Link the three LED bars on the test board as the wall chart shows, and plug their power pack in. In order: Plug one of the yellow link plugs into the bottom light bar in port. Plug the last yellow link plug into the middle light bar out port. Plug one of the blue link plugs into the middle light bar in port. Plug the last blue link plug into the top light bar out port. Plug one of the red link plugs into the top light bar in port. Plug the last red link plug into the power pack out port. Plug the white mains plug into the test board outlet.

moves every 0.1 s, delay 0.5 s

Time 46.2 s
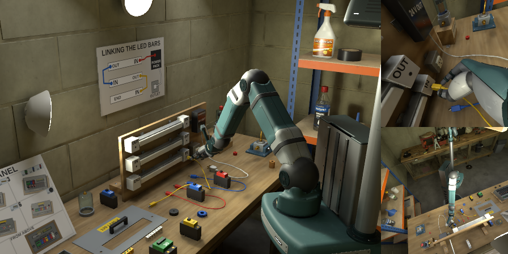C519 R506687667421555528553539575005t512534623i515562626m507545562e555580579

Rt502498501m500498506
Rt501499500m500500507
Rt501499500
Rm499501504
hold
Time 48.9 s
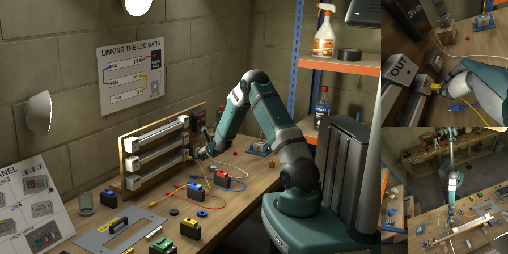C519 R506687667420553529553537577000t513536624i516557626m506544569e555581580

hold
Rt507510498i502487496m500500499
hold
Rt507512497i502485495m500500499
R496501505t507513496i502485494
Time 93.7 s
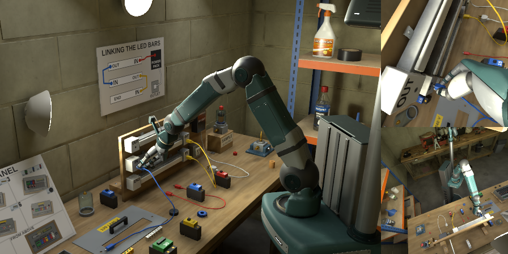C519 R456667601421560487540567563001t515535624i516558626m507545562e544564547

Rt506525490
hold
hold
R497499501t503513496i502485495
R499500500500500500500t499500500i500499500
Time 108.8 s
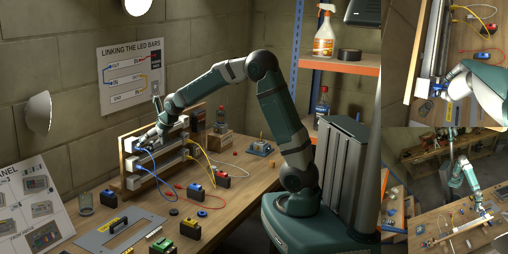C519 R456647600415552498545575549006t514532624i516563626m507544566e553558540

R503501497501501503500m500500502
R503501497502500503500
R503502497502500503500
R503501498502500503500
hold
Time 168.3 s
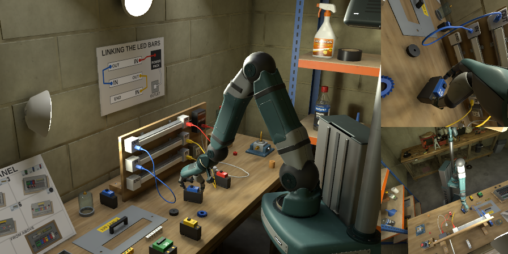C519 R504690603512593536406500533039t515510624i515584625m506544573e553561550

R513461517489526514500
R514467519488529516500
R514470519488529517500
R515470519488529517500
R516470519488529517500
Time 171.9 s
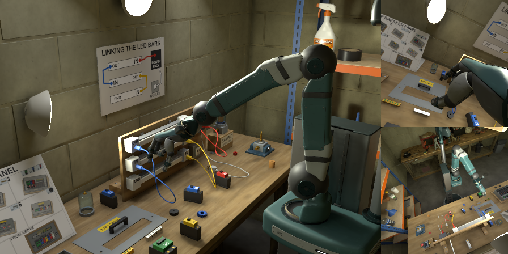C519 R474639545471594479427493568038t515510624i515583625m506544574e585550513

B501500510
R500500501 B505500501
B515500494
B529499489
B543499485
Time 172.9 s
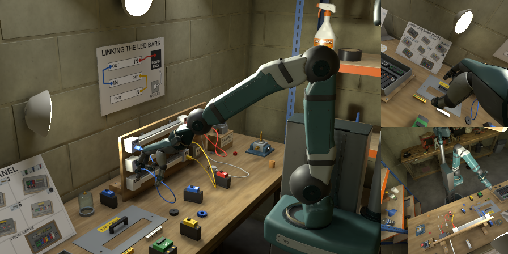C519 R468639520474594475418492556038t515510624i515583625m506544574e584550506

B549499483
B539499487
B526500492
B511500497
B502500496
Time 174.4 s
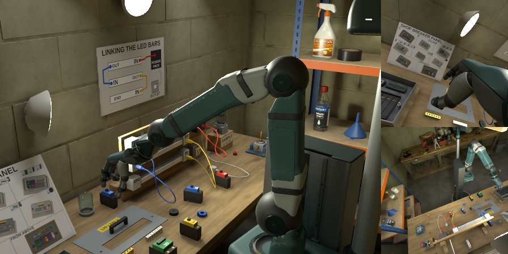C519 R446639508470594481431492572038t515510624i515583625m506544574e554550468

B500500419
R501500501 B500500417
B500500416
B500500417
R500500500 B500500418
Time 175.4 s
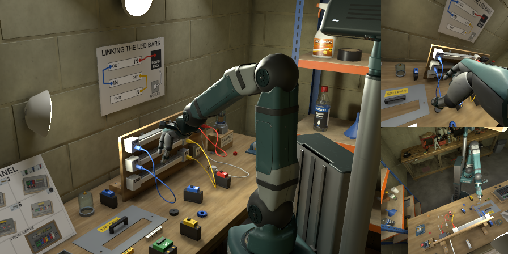C519 R480639567465594500480492598038t515510624i515583625m506544574e551550476

B500500450
R500500500 B500500459
B500499468
B500499478
R500500499 B500499487
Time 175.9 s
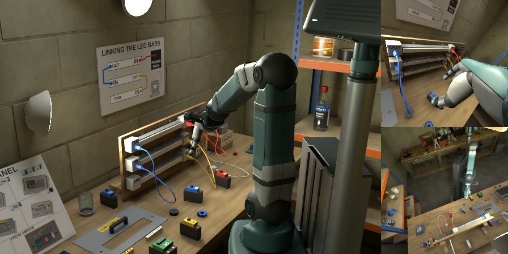C519 R508639588466594510508492599038t515510624i515583625m506544574e551550481

R499500499
hold
hold
hold
R507503508500503501500t500502500i501498500 B500500500
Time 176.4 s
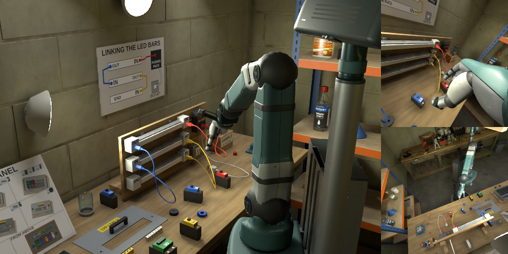C519 R520639593467594513518492598038t515510624i515583625m506544574e551550482

R514506516501507503500t500508500i501493500m500500499
R521510525501511505500t500504500i500496500m500500499
R528512532501513506500t500499500i500502500m500500501
R534514538502515507500m500500501
R538517542503516508500
R541518544503516508500
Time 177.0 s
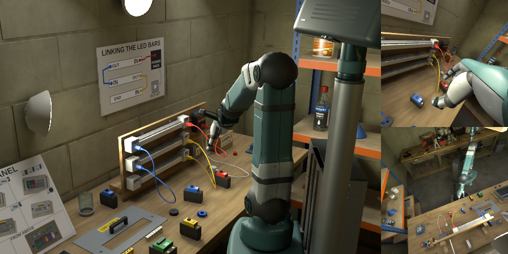C519 R522640595467593514521493597037t515511624i515582625m506544574e551550485

R541518545503516508500
R541519545503515508500
R541521544504515508500
R538526542504513507500
R534532541504511507500
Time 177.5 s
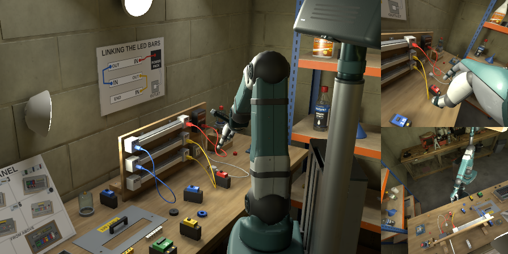C519 R535646612461589525544494590036t515512624i515582625m506544574e550552500

R527540537504509506500
R519547531503506504500
R510552523502503502500
R501554517
R489551516501498500500
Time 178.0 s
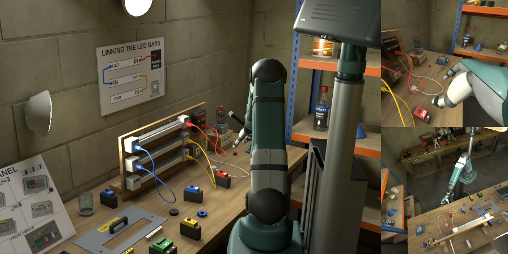C519 R554657636457581540566498575036t515512624i516582625m506544574e555562523

R479544518501496500500
R470530521500495500500
R465516521500494500500
R463507520500494500500
R465504517501494500500
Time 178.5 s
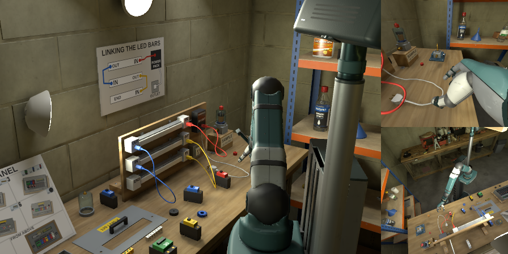C519 R562682651456577546573500568036t515512624i516582625m506544574e559580544

R472501514501496500500
R480500510500497500500
R489500506
R496500502
hold
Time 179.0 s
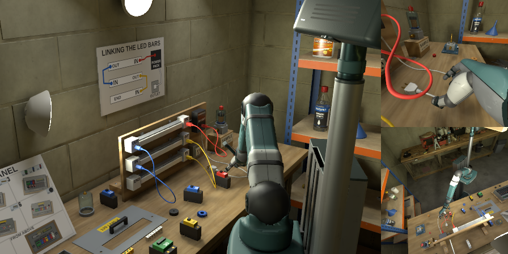C519 R546696662452577542566500575036t515512624i516582625m506544574e553594555

hold
hold
hold
hold
R495503504501500501500t500503500i500498500
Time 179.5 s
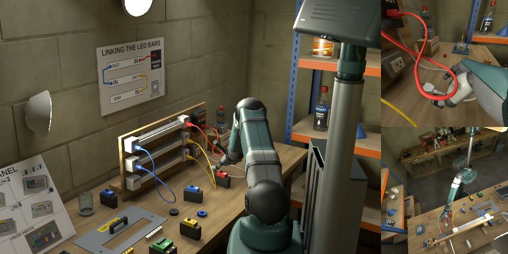C519 R537696666450577540562500578036t515512624i516582625m506544574e549598556

R489507508502500502500t500509500i500493500m500500498
R486510510502500503500t500503500i500498500m500500499
R486510510502500503500t500509499i500492499m500500498
R487508508502500502500t500498500i500501500m500500501
R490506507502500502500
R494504504
hold
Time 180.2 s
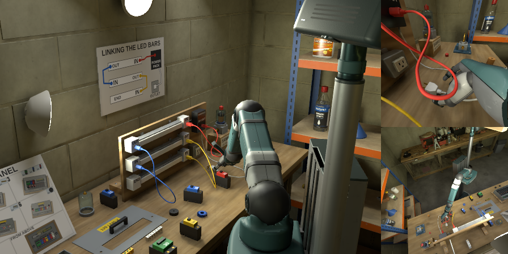C519 R534698668448575541562500578029t515517624i516578626m506544573e548601558

hold
hold
Rt500505500i500495500
hold
Rt500505500i500495500
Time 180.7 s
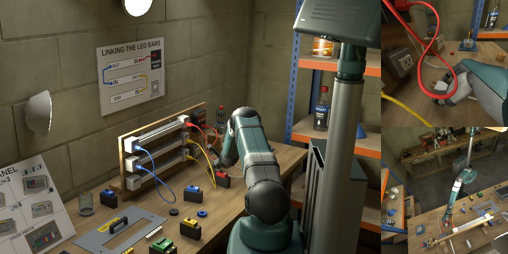C519 R529702672446572543562500578030t515516624i515578625m506544574e546607560

Rt500504500i500495500
Rt500504500i500495500
Rt500504500i500495500
Rt500504500i500495500
Rt500504500i500495500
Rt500504500i500495500
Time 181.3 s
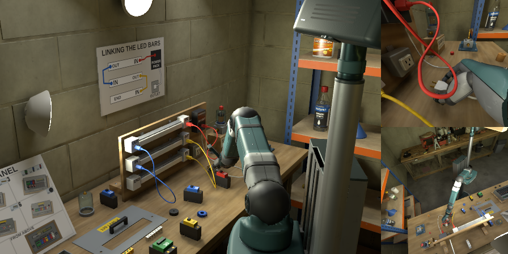C519 R529702672446572543562500578023t515520624i516573626m506544574e546607560

Rt500501500i500498500
Rt500513497i501486496m500500498
Rt502525492i504475491m500500497
Rt503532488i505469486m500500497
Rm500500497
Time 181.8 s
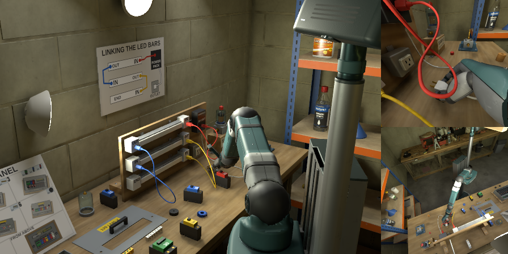C519 R529702672446572543562500578014t516526625i516566626m506544574e546607560

Rm500500497
Rm500500497
Rt504531488i504470486m500500497
hold
Rm500500497
R500499501
R498491505500499499500m500500497
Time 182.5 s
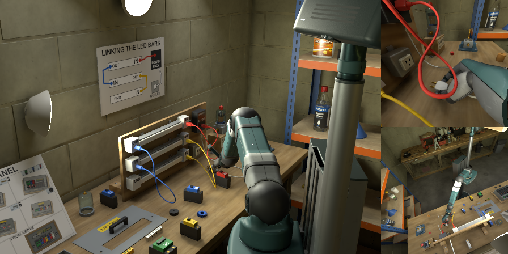C519 R529702672446572543562500578010t515528624i517563625m506544570e546607560

R496481511498498498500
R491473517497497497500
R488472520497496496500m500501499
R487476519498496497500
R488481516498497498500
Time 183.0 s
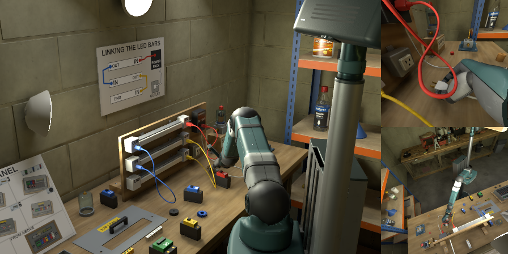C519 R529702672446572543562500578010t515528624i515563625m506544565e546607560

R492489509499498499500
R497495504
hold
hold
hold
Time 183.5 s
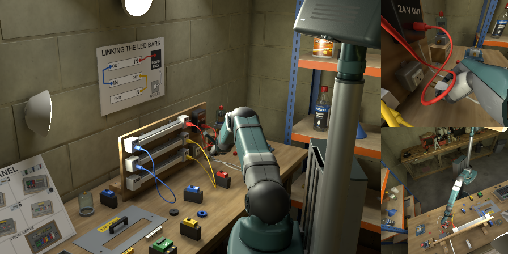C519 R524690680447577537558501582011t515528624i515563625m506545563e544607560

hold
hold
R499500499501501502500
R497500499502502504500
R497500499502503504500
R497500500502502504500
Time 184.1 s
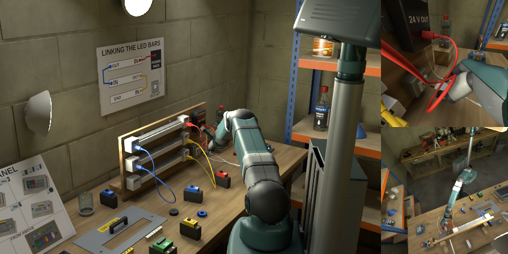C519 R522687683447577535557501582012t515528624i515564625m506545563e544609560

hold
hold
R500500499
hold
hold
hold
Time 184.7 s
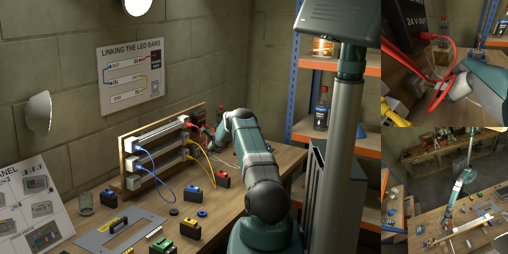C519 R521687683445573539559502580012t515528624i515564625m506545563e543608560

hold
R497500503500500501500
R494500505
R493500505
R493499505500499500500
R493499504
R494500504
hold
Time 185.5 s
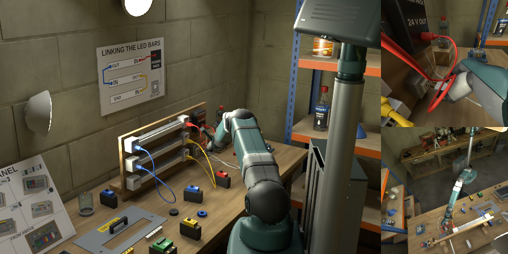C519 R520687683444572540560502580012t515528624i515564625m506545563e543609560

hold
R498500501500500500500
hold
hold
hold
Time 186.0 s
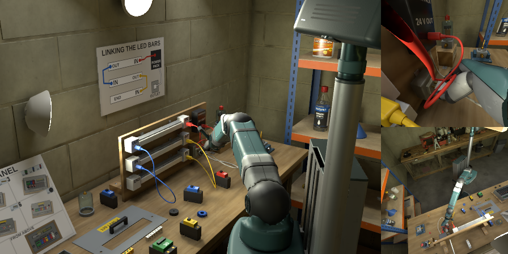C519 R517687685443573539559502581012t514528624i515564625m506545563e542612561

hold
Rt506539483i508462481
R497500502t506540481i508461479
R495500502500499500500t506541481
R493500502
R492500503
R490500503500499500500
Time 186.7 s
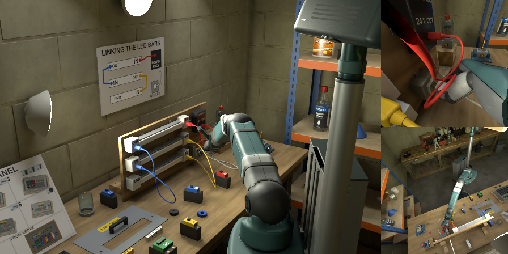C519 R517687685443573539559503581012t514528624i515564625m506545563e541613561

R488500503
R487501505500498500500
R486501505
R486501504
R488501503
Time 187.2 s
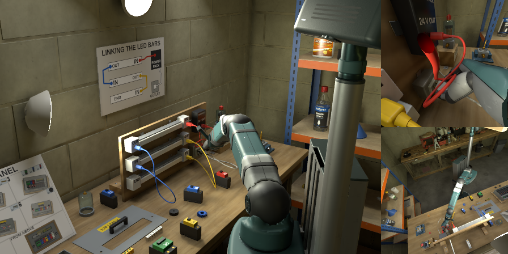C519 R516687686443573539558503581011t513528624i515564625m506545563e541614562

hold
hold
hold
R494500501t507535484i507463482m500500501
R500500500500500500500t505516495i503483494m500500502
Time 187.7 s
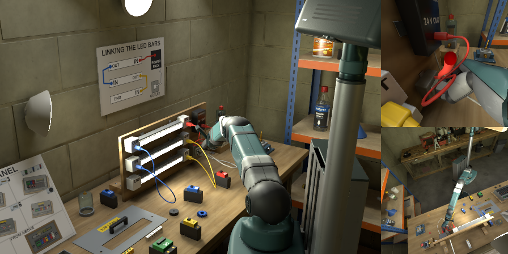C519 R514687687443573538558503582011t512529624i515565625m506545563e540616562

Rt503492500i500507500m500499506
R498500500t502484501i500516500m500499510
R498499501t502482501i500517500
R501500500500500500500t501488500m500500505
R502500500t500496500i500503500
hold
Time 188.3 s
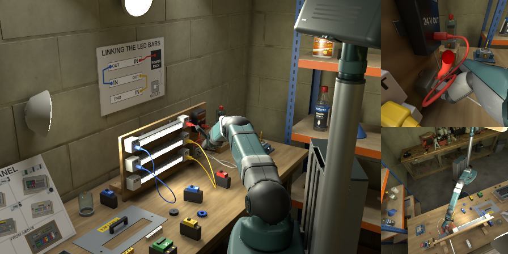C519 R514687687443573538558503582011t513529624i515565626m506545564e540615562

Rt500501500
Ri500499500
R505498496
R513496491500502500500
R524494485500503500500
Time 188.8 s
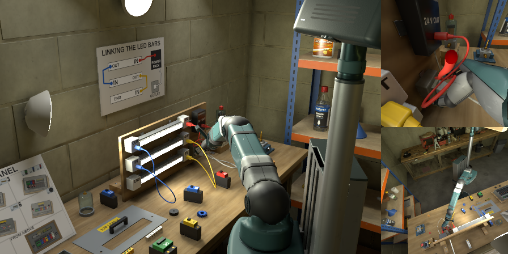C519 R514687687443573538558503581037t515511624i515583625m507544574e540616562

R534493481500504500500
R542492478500506500500
R548493477499507500500
R550494478499507500500
R551493479500507500500
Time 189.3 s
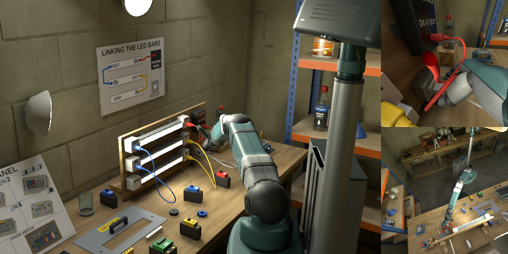C519 R517686686443573538559503581035t515512624i515581626m507544574e542612561

R550489479500507500500
R548483478499507500500
R543479479499507500500
R537478482500506500500
R529481486500504499500
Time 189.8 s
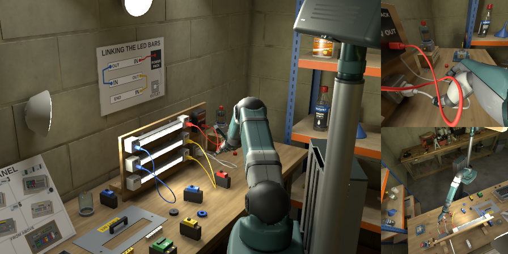C519 R539683675448573544567503574035t515512624i515581626m507544574e550596556

R521485489499503499500
R513490493499502500500
hold
hold
hold
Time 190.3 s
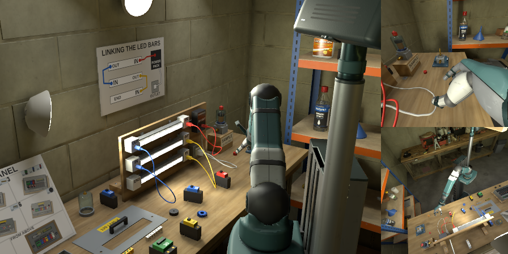C519 R563674664454572551576503565035t515512624i515581626m507544574e559584547

hold
hold
hold
hold
hold
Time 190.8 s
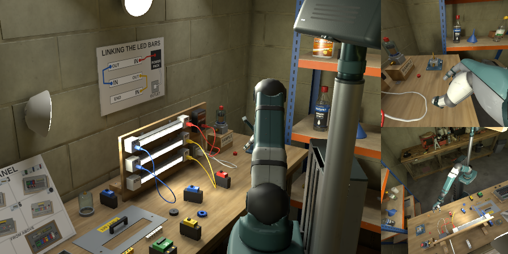C519 R569670661456573552578503562035t515512624i515581626m507544574e561580544

hold
hold
hold
hold
hold
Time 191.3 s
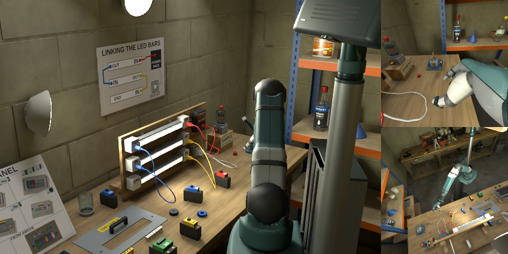C519 R569670661456573552578503562035t515512624i515581626m507544574e561580544

hold
hold
hold
hold
hold
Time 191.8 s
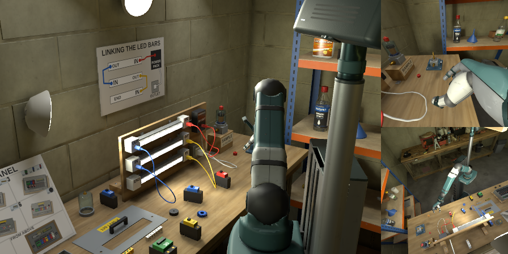C519 R569670661456573552578503562035t515512624i515581626m507544574e561580544

hold
hold
hold
hold
hold
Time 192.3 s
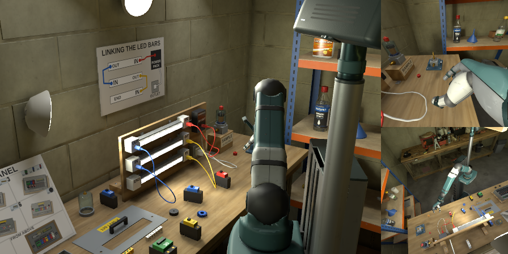C519 R569670661455573552578503562035t515512624i515581626m507544574e561580544

done
